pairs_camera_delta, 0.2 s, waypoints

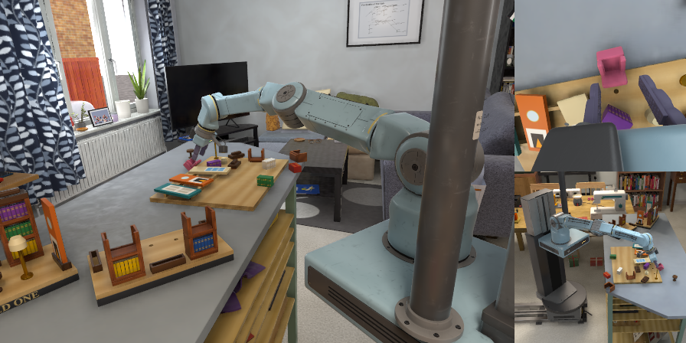R -218 -54 1235, -40 82 42, 30 -31 90, 50. Camera 393, -4 -95 -32

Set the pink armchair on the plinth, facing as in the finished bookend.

position x=-4 y=+11 z=+5 rotation rx=-0.1 ry=-0.5 rz=-0.2
